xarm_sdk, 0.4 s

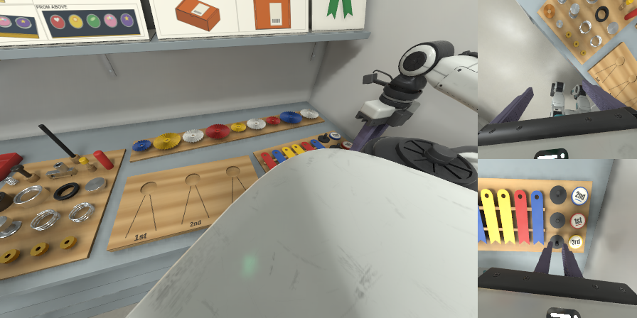R 52 -599 60, 0 0 -100, -61 -79 0, 24. L 382 198 247, 0 0 -100, 30 -95 0, 128. Base. Head -52 46. Camera 120 -63 412, 43 -55 -72, -78 -62 0
right.set_servo_cartesian([52.2, -599.4, 59.9, 179.9, -0.1, -37.7])
right.set_gripper_position(163)
left.set_servo_cartesian([381.8, 198.1, 247.4, 179.8, 0.2, 17.6])
left.set_gripper_position(850)
base.move(0.0, 0.0, 0.0)
head.move(-51.7, 45.9)

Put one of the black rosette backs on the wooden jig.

right.set_servo_cartesian([53.4, -598.6, 49.5, 179.9, -0.1, -37.7])
left.set_servo_cartesian([381.8, 198.1, 247.3, 179.8, 0.2, 17.6])
base.move(-0.1, -0.1, 0.0)
head.move(-51.6, 45.8)
